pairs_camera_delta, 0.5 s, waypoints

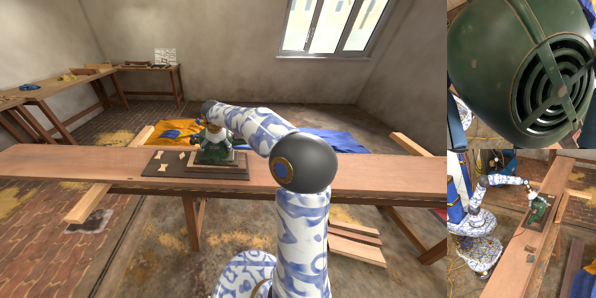R -28 -30 719, 3 36 93, 88 -45 14, 140, tips 0 -82 145, 74 40 143, -59 32 149. Base. Head 1 39. Camera 660, 0 -77 -63

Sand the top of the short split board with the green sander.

position x=+81 y=-1 z=-5 rotation rx=+1.0 ry=+0.0 rz=+0.8 grip=-15 thumb thumb_x=-4 thumb_y=+36 thumb_z=+6 index index_x=-56 index_y=-34 index_z=+4 middle middle_x=+51 middle_y=-12 middle_z=-5 | base forward=+0 left=+0 turn_left=+0.1 | head pan=-0.2 tilt=-0.1
